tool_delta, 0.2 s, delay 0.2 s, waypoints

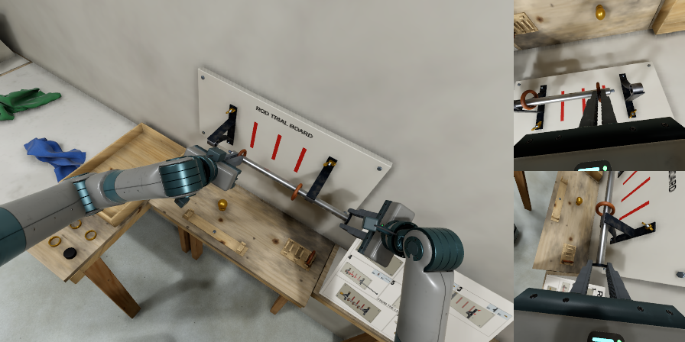R 329 631 350, -12 78 61, 45 -50 74, 33. L 27 618 510, 43 57 70, -85 0 52, 8. Base. Camera 951, 11 79 60, 99 -14 0

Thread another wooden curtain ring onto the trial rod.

R500500500500501500490 L498397503500500500492 B500500500
